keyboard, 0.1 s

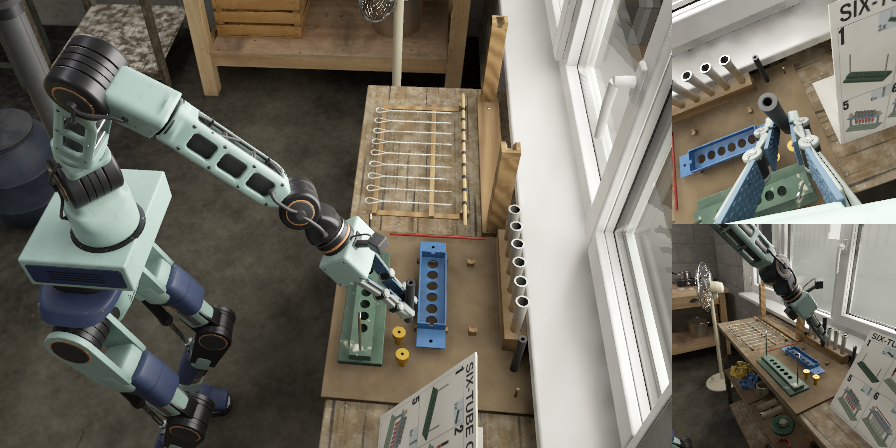R 79 981 692, 61 78 -15, -24 0 -97, 15. Base. Camera 2017, -3 74 67, 100 4 0

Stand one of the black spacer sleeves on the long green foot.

> a20 r7 w6 x7
